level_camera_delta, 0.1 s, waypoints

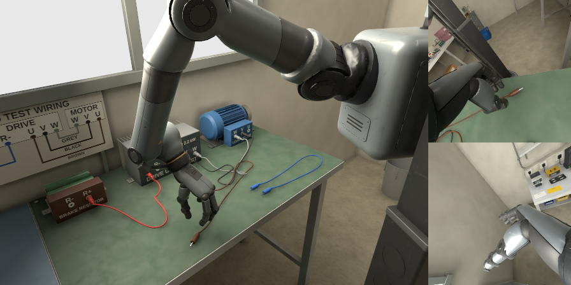R 687 0 1030, -62 39 68, 78 32 54, 96, tips 17 -13 122, 29 106 123, 6 107 125, -18 107 121. L -65 506 567, -8 100 -6, -92 -5 39, 27, tips 17 -26 124, 25 -69 125, 6 -69 124, -13 -41 66. Base. Camera 566, -2 46 89, 100 3 0

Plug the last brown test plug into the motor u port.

R500500501 L501504493500498499500t500500500i500500500m500500500r500500499 B500500500
